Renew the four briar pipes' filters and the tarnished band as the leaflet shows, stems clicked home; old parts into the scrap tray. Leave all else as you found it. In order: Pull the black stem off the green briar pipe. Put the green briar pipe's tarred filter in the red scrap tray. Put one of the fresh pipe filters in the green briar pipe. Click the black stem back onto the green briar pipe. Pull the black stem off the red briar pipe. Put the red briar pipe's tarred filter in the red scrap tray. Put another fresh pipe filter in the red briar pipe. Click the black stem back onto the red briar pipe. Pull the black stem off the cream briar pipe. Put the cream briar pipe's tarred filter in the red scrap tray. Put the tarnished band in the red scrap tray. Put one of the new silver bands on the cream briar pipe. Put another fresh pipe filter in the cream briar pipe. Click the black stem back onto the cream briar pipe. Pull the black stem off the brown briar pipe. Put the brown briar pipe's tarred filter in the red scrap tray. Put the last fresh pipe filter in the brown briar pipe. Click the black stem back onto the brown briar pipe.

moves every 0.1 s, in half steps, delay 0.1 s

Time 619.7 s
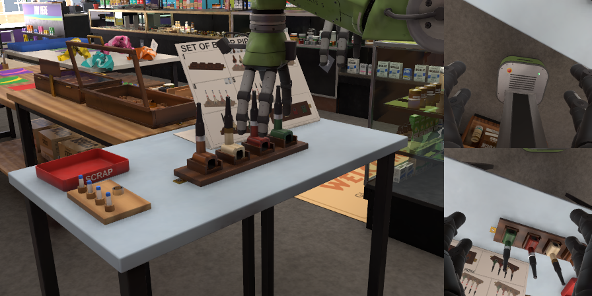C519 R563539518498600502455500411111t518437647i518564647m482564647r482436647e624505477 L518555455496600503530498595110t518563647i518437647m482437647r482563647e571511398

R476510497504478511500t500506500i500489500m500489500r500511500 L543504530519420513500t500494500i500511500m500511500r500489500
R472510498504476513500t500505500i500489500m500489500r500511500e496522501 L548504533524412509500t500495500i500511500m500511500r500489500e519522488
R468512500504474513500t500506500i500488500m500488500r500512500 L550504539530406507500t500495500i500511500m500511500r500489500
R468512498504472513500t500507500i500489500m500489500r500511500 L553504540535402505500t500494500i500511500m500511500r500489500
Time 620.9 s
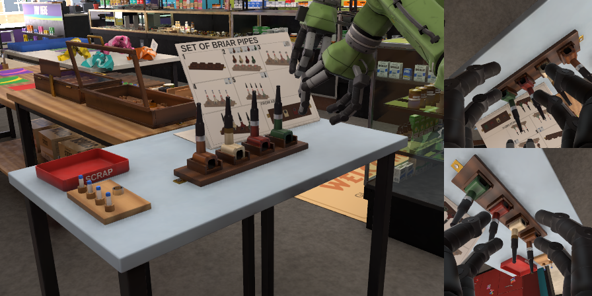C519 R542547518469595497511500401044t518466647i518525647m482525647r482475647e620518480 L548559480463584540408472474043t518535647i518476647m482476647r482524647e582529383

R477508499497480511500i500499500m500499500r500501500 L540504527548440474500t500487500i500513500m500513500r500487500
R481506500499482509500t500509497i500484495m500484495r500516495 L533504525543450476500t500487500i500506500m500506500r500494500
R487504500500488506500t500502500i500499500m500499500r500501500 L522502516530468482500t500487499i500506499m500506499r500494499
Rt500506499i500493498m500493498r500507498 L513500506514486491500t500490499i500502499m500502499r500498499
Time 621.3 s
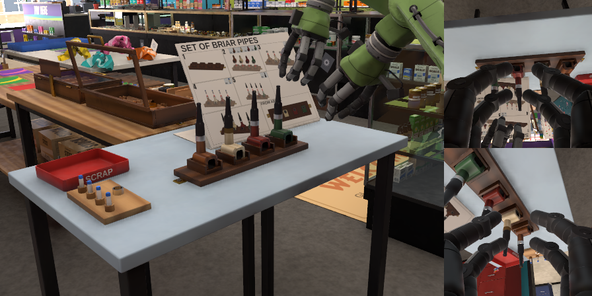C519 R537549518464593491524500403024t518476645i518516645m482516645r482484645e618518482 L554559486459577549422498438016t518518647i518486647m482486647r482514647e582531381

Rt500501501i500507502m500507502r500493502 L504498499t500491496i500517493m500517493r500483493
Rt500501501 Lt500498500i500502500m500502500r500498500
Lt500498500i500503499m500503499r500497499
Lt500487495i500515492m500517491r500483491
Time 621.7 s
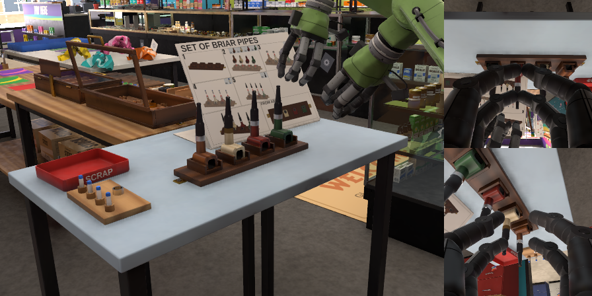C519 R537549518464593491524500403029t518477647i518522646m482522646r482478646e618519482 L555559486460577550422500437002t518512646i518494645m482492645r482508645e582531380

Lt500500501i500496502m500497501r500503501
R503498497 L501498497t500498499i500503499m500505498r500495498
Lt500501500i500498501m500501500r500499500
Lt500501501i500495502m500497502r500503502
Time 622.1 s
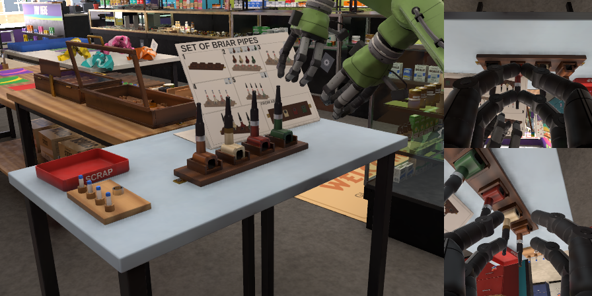C519 R537549518464593491524500403030t518477647i518523647m482523647r482477647e618519482 L554559486460577550422500437000t518509645i518495644m482493645r482507645e582531380

Lm500496502r500504502
hold
B501501499
B508505490
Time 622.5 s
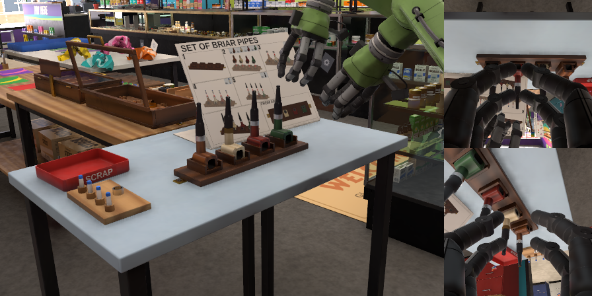C519 R538549518464593491524500403030t518477647i518523647m482523647r482477647e618519482 L554559486460577550422500437005t518511646i518490647m482490647r482510647e582531380

B520511476
B533519460
B544524447
B551528439
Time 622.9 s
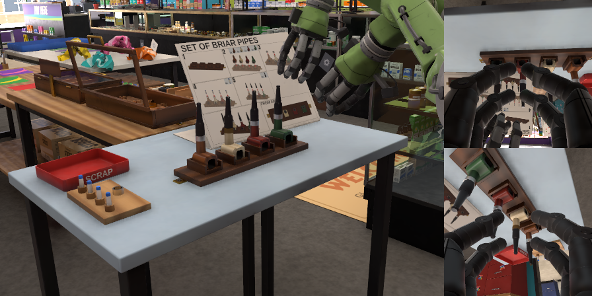C519 R536548526463593495514501401030t518477647i518523647m482523647r482477647e611519482 L549559492464576554416500445005t518511646i518490647m482490647r482510647e564531385

B553529436
B551528438
R506498500 B545524445
B535519457
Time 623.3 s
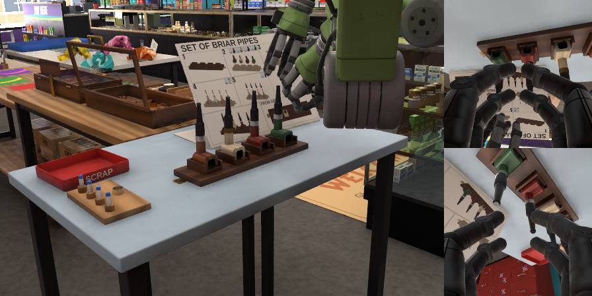C519 R529549542463593501497500400030t518477647i518523647m482523647r482477647e598519485 L537559507475577559408501461005t518511646i518490647m482490647r482510647e535531398

B522513472
B509505488
hold
hold
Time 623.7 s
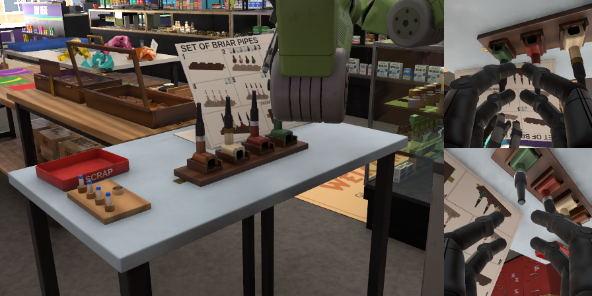C519 R530549547463593503492500400030t518477647i518523647m482523647r482477647e596519486 L536559511478577560406500465005t518511646i518490647m482490647r482510647e528531402

hold
hold
hold
hold
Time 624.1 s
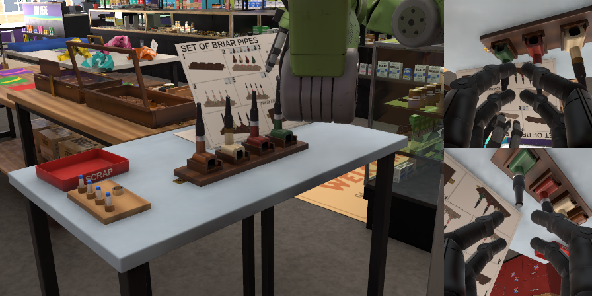C519 R531549547463593503492500400030t518477647i518523647m482523647r482477647e595519486 L536559511478577560406500465005t518511646i518490647m482490647r482510647e528531402

hold
hold
hold
R501502497t500501500 L504502501
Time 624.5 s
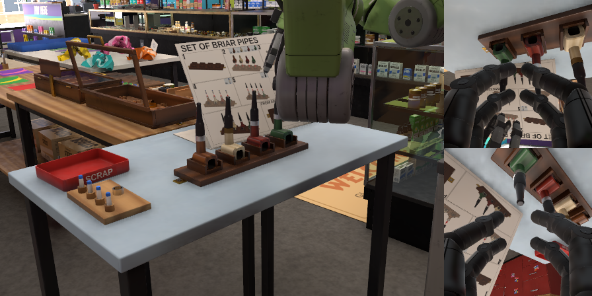C519 R530549547463593503492500400030t518477647i518523647m482523647r482477647e595519486 L536559511478577560406500465005t518511646i518490647m482490647r482510647e528531402

R496520495499500498500t500503499i500497499m500497499r500503499 L507516515
R491542492498500494500t500509497i500487496m500487496r500513496 L512536532
R491560492t500503499i500497499m500497499r500503499 L520556550
R494566496501500497500t500508498i500489497m500489497r500511497 L527568563
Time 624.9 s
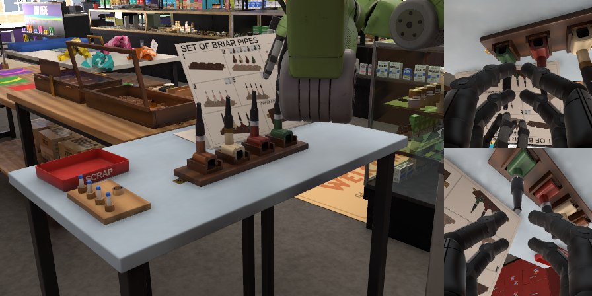C519 R529558546466594502492500400017t518483645i518516644m482516644r482484644e595521486 L539568519478577560406500465005t518511646i518490647m482490647r482510647e530533408

R501554496t500496501i500505502m500505502r500495502 L526572567
R503536497t500496501 L519570565
R503518497 L499558561502500499500
Rt500498501 L480546555
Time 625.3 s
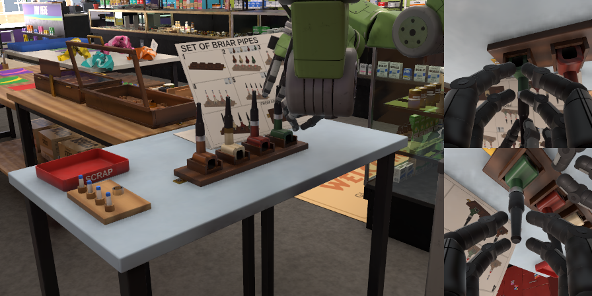C519 R529565546466594503492500400023t518480646i518519646m482519646r482481646e596523484 L542580531477577560406499465005t518511646i518490647m482490647r482510647e534533420

L477538535
L486534515
L494526502
L499518498
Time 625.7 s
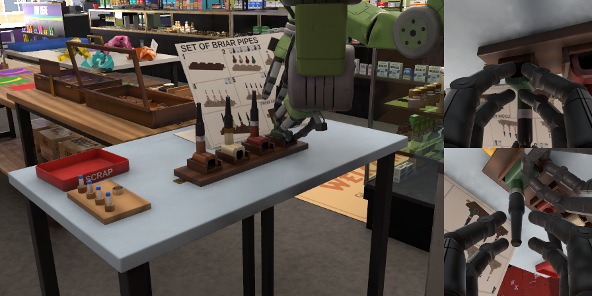C519 R529565546466594503492500400024t518480646i518520646m482520646r482480646e596523484 L539587537477577560406500465004t518510646i518490647m482490646r482510647e534533424

L501512496
Lt500501501
R498500501
hold
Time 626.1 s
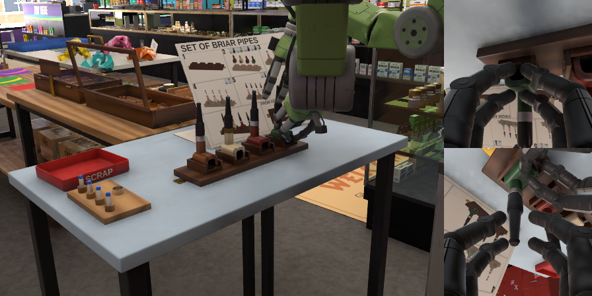C519 R529565545466594503492500400024t518480646i518520646m482520646r482480646e596523484 L539587537477576561406500465004t518510646i518490647m482490646r482511646e534533424

hold
Lt500502501m500498501
hold
R500498500
hold
Lt500503501
hold
Lr500500501
R500500500t500505500i500496500m500496500r500504500 Lm500497501
R501500502
Rt500505500
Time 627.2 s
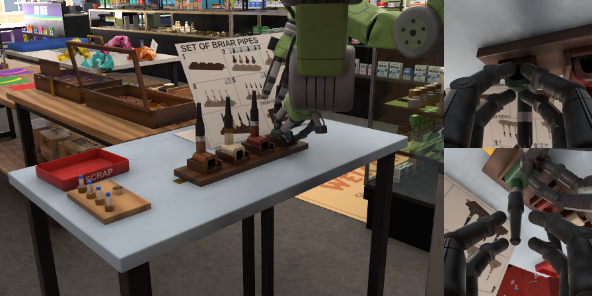C519 R529565546466594503492500400021t518482647i518519646m482519646r482481646e596523484 L539587537477576561406500465004t518510646i518490647m482490646r482511646e534533424

Rt500505500i500496500m500496500r500504500 Lt500504501
Rt500505500i500496500m500496500r500504500
Rt500502500i500496500m500496500r500504500 Lm500497501
Rt500499499i500496500m500496500r500504500
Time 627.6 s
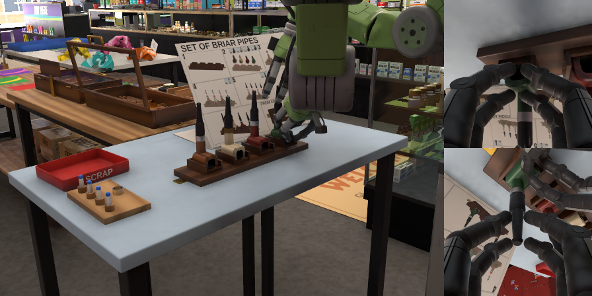C519 R529565546466594503492500400011t518487647i518514647m482513646r482487646e596523484 L539587537477576561406500465004t518510646i518490647m482490646r482511646e534533424

Ri500501500m500496500r500504500
R500500500t500499500i500501500m500496500r500504500 L499512496
Rm500496500r500504500
Rt500499500m500496500r500504500 Lt500504502
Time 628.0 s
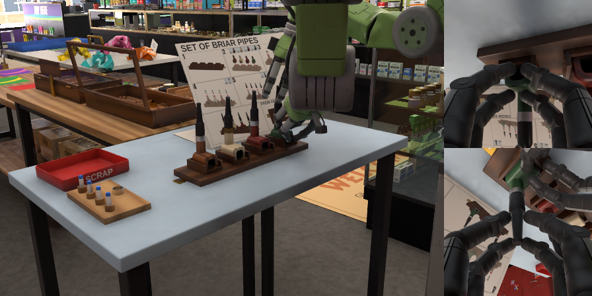C519 R529565546466594503492500400014t518485647i518515647m482509646r482491646e596523484 L539587537477576561406500465004t518510646i518490647m482490646r482511647e534533424

Rm500496500r500504500
Rt500501500i500499500m500499500r500501500
Rt500515494i500480491m500482490r500518490
R500498500t500502500i500498500m500498500r500502500
R500494500t500503499i500495498m500495498r500505498 Lt500505501
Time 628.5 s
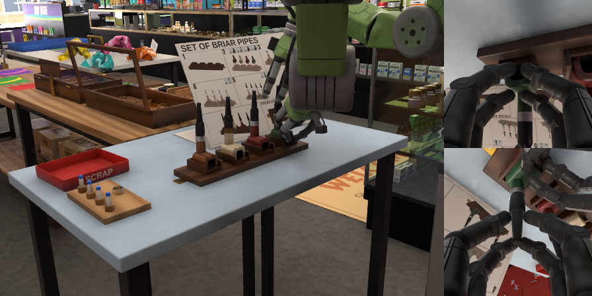C519 R529565546466594503492500400009t518487646i518512646m482506646r482494646e596523484 L539587537477576561406500465004t518510647i518490647m482489647r482511647e534533424

R500490500t500516492i500477488m500477487r500523487
R500486500t500529483i500460473m500461470r500539470 Lt500505502
R500482500t500533478i500456466m500456462r500544462
R500476500t500532479m500457464r500543464 Lm500498501
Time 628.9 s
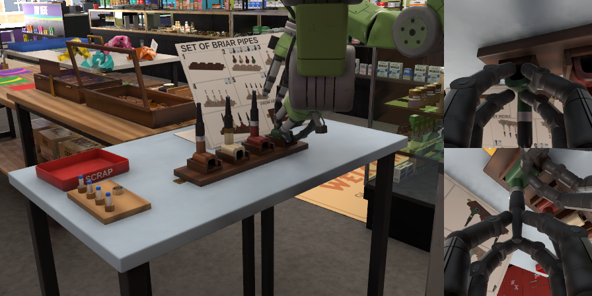C519 R529564546466594503492500400006t519489645i518511645m482505645r482495645e596523485 L539587537477576561406500465005t518510646i518490647m482489647r482510647e534533424

R501478497t500529481i500459470m500459467r500541467
R499472498t500523487i500465478m500466476r500534476
R499476498t500517492i500473485m500473484r500527484
Rt500513494i500478489m500478488r500522488
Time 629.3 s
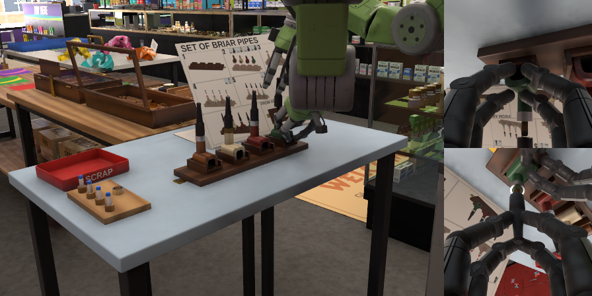C519 R529558546466594503492501400006t519489645i518511645m482505645r482495645e595521485 L539587537477576561406500465005t518510647i518490647m482489647r482510647e534533424

R500498500 Lm500499501r500501501
hold
hold
R510494518498500501500 L498490494496500499500t500511501i500494500m500493501r500507500
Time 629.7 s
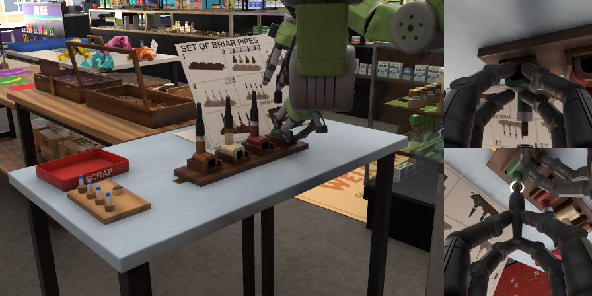C519 R529557546466594503492501400007t519488646i518511646m482505646r482495646e595521486 L539587537477576561406500465005t518511647i518490647m482489647r482510647e534533424

R525490538 L498464494493498498500t500515501i500491500m500488501r500511500
R543488556 L501428496486494496500t500516501m500490500
R560492563 L503410495479492492500t500503499m500496499r500505500
R571494563 L495410510474488490500t500496499m500500499r500501500
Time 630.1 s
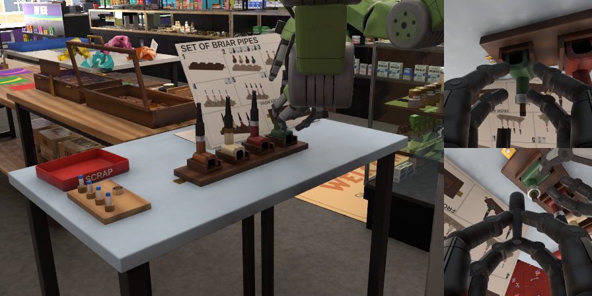C519 R537556557465594502492499400007t519488646i518511646m482505646r482495646e595519491 L539576536478582553408500462028t518526648i518482647m482479647r482520647e535531427

R575496562 L484428528473488488500t500494499m500502499r500499500
R575498562501500497500t500518491i500474486m500473484r500527484 L475456548475488489500
R568500556t500515493i500479489m500477487r500523487 L468482557478490490500t500498500m500501500
R551500542t500517492i500476487m500475485r500525485 L470496550485492492500
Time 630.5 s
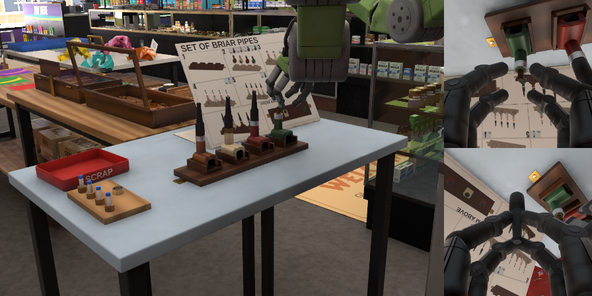C519 R553555570465594502492499400007t519488645i518511646m482505646r482495646e597517497 L535567544481591537411500454023t518520647i518481647m482481646r482519647e536523446

R531500526t500516492i500477488m500476486r500524486 L476498535489494493500
R516498510t500515493i500479489m500477487r500523487 L488500514
hold
hold
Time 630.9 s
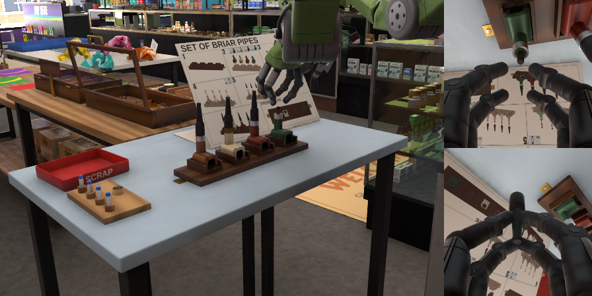C519 R557556574466594502492499400007t519488646i518511646m482505646r482495646e598516500 L531567549483593531412500452022t518519647i518481647m482481647r482519647e535520453

hold
hold
L500498500
R497500499 L500498500
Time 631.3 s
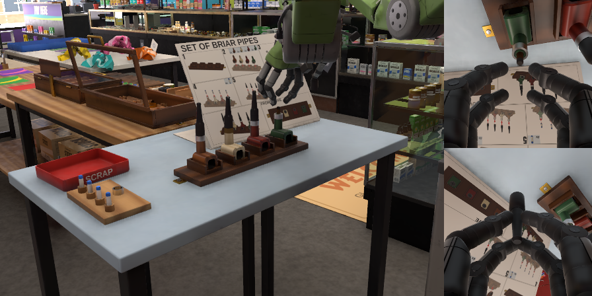C519 R557556574466594502492500400007t519488646i518511646m482505646r482495646e598516500 L532567549483593532412500452022t518519647i518481647m482481647r482519647e535520453

L500498500
hold
hold
hold
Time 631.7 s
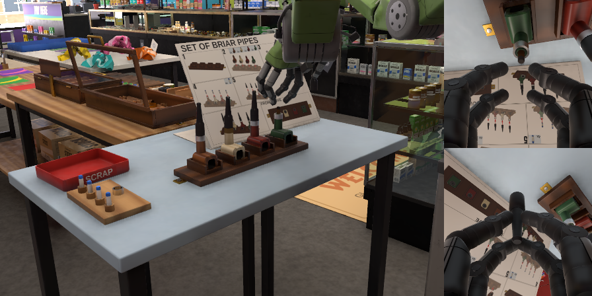C519 R557556573466594502492500400007t519488646i518511646m482505646r482495646e598516500 L532567549483593532412500452022t518519647i518481647m482481647r482519647e535519453

hold
L497516497t500494500i500505500m500505500r500495500
L495530497
L494528496t500494500i500505500m500505500r500494500
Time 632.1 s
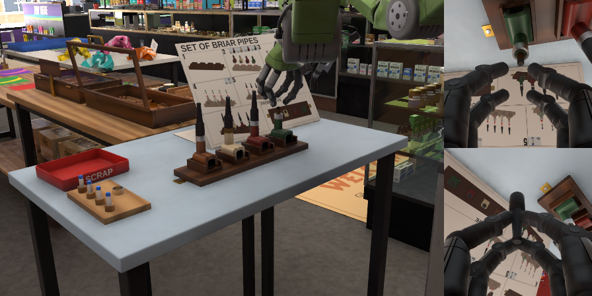C519 R557556574466594502492500400007t519488646i518511646m482505646r482495646e598516500 L531570549483593531412500452015t518515647i518484647m482484647r482516647e535520453

L499514496t500494500i500505500m500505500r500494500
Lt500495500i500505500m500505500r500494500
Lt500494500i500505500m500505500r500494500
L499498498t500499500i500501500m500506500r500494500
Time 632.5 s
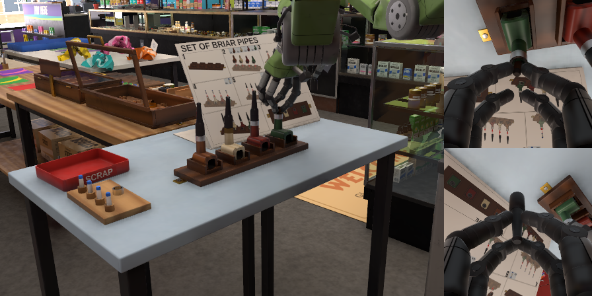C519 R557556573466594502492500400007t519488646i518511646m482505646r482495646e598516500 L531572549483593532412500452006t518510647i518488647m482489647r482510647e534521453

L499498498t500500499m500506499r500494499
L499492498t500498499i500503499m500503500r500498500
L499482498t500492497i500509497m500506497r500494497
L499474498t500488496i500515494m500511494r500488494
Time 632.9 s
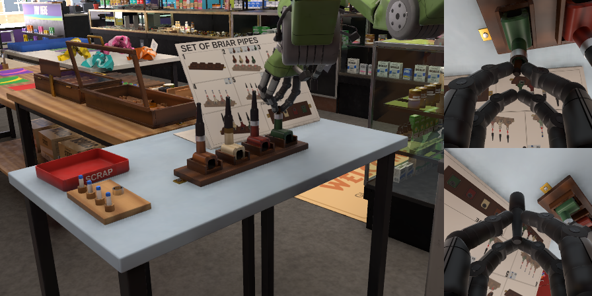C519 R557556574466594502492500400007t519488646i518511646m482505646r482495646e598516500 L531570549483593532412500452005t518509647i518488647m482493647r482507647e534520453

L499470496t500486494i500519491m500515492r500484491
L501470496
L501474497i500520491
L501484497i500519491
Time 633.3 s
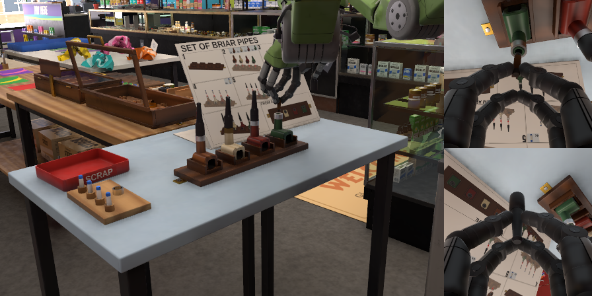C519 R557556573466594502492500400007t519488646i518511646m482505646r482495646e598516500 L531565549483593532412500452003t518508647i518488647m482494646r482505646e534519453

hold
Ri501479489 L499498498
Ri501479489
Ri501479489
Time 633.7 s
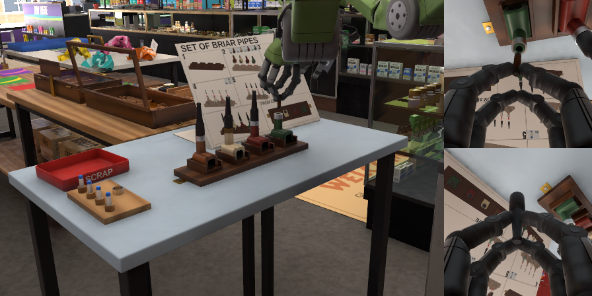C519 R557556574466594502492500400007t519488646i518511646m482505646r482495646e598516500 L531564549483593532412500452003t518508647i518488647m482494646r482505646e534519454

Ri501479489
Ri501479489 L500498494
Ri501479489
Ri501479489
Ri501479489
Ri501479489
Ri501479489
Ri501479489 L494486496
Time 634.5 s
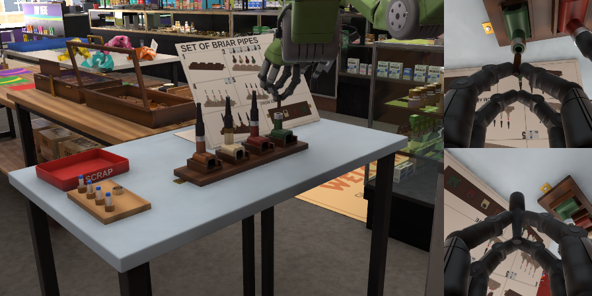C519 R557556574466594502492500400007t519488646i518511646m482505646r482495646e598516500 L531564549483593532412500452003t518508647i518488647m482494646r482505646e534519453

Ri502479489 L485464492500498500500
Ri502479489 L461458483500492500500
Ri502479489 L428470471500484500500
Ri502479489 L404492464500480500500
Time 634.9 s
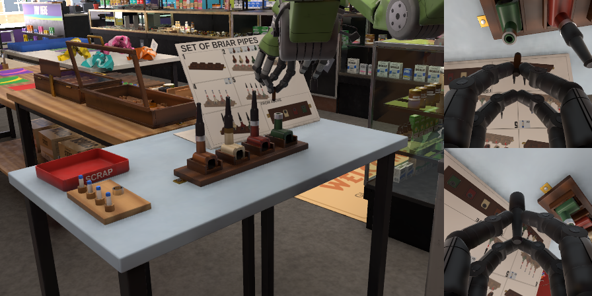C519 R557556574466594502492500400007t519488646i518511646m482505646r482495646e598516500 L523558546481593531415500447003t518508647i518488647m482494646r482505646e532519452

Ri502479489 L395510462501480502500
Ri502479489 L395520462499480503500
Ri502479489 L397522462498478501500
Ri502479489 L397524462500478500500
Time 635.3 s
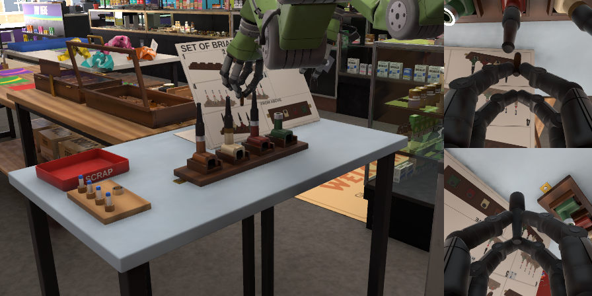C519 R557556573466594502492500400007t519488646i518511646m482505646r482495646e598516500 L501561539477593527424500436003t518508647i518488647m482494646r482505646e525522447

Ri502479489 L397524462501478502500
Ri502479489 L399524461501480502500
Ri502479489 L397522462501480502500
Ri502479489 L397524462501478502500
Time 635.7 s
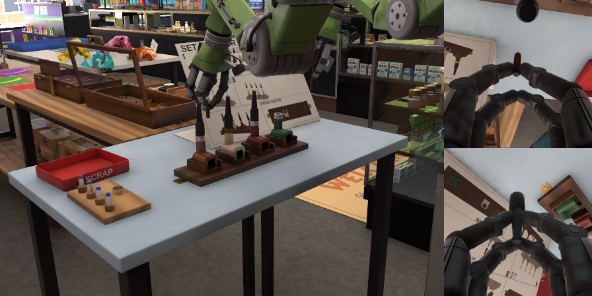C519 R557556573466594502492500400007t519488646i518511646m482505646r482495646e598516500 L480566531473593524434500425003t518508647i518488647m482494646r482505646e519523444

Rt499515493i502479489 L397524462501478502500
Ri502479489 L399522461501480502500
Ri502479489 L400522463501480502500
Rt500515493i502479489 L398522463501478502500
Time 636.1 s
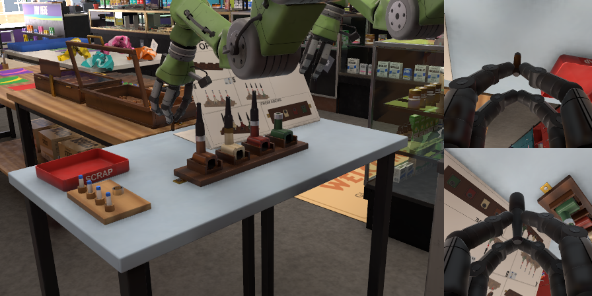C519 R557556573466594502492500400007t518488646i518511646m482505646r482495646e598516500 L458571524469593520446500416003t518508647i518488647m482494646r482505646e512523443

Ri502479489 L399524461501478502500
Ri502479489 L402524462501480502500
Ri502479489 L404528464501480502500
Ri502479489 L414536467501482502500
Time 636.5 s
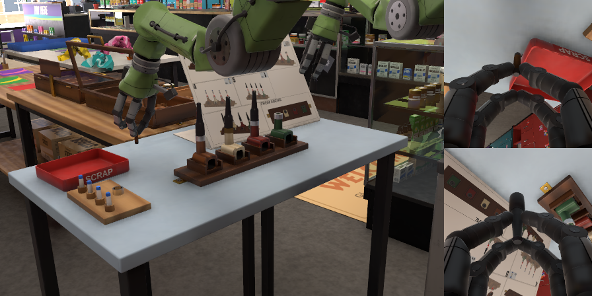C519 R557556573466594502492500400007t518488646i518511646m482505646r482495646e598516500 L437577517466593515459500409003t518508647i518488647m482494646r482505646e504521445

Ri502479489 L430546472501486502500
Ri502479489 L452550480501490502500
Ri502479489 L473546488
Ri502479489 L490532495501498502500
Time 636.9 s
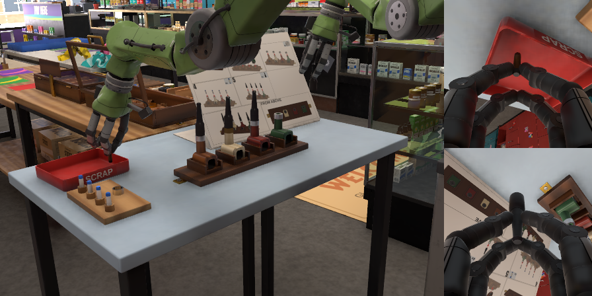C519 R557556573466594502492500400007t518488646i518511646m482505646r482495646e598516500 L426587513465593512466500406003t518508647i518488647m482494646r482505646e498519446

Ri501479489 L499514498
Ri501479489
Ri501479489
Ri501479489
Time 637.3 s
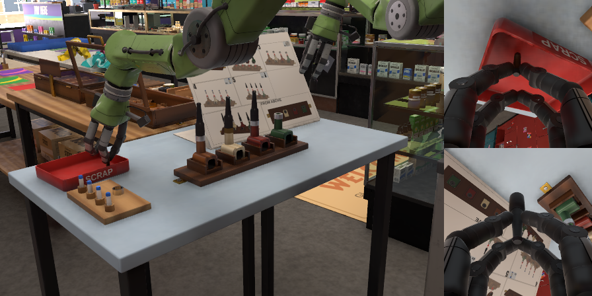C519 R557556573466594502492500400007t518488646i518511646m482505646r482495646e598516500 L425589512464593512467500406003t518508647i518488647m482494646r482505646e498519447

Ri501479489
Ri501479489
Ri501479489 L502498499
Ri501479489
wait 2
L501500497t500494498i500510497m500507497r500493497
L501502497t500499500i500501500m500501500r500499500
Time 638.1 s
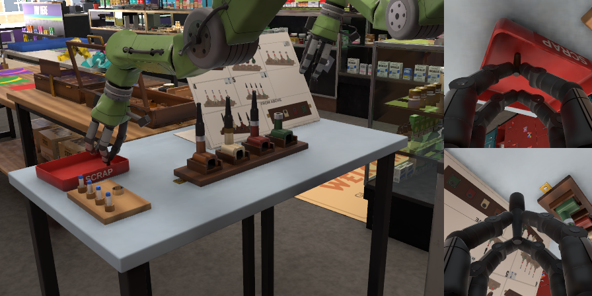C519 R557556573466594502492500400007t518488646i518511646m482505646r482495646e598516500 L426589513464593512467500406003t518508647i518488647m482494646r482505646e498519447

Lt500501500i500499500m500499500r500501500
L501494497t500501500i500499500m500498500r500501500
L500472494t500502499i500498499m500498499r500502499
L499450484t500503499i500498499m500497499r500503499
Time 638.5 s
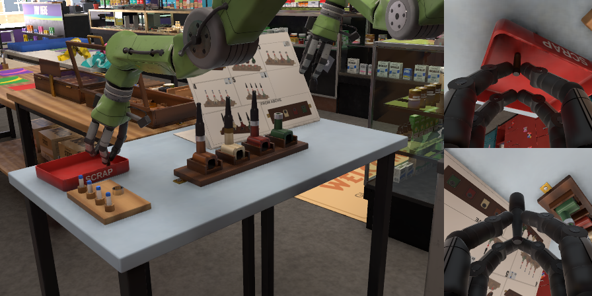C519 R557556573466594502492500400007t518488646i518511646m482505646r482495646e598516500 L426589513464593512467500406007t518510648i518486648m482492646r482507646e498519446

L494446454499502498500t500509499i500492499m500491500r500509500
L489456421499506498500t500510500i500492500m500489501r500511501
L484472398499508498500t500507500i500495500r500510501
L484486390499508498500i500499500
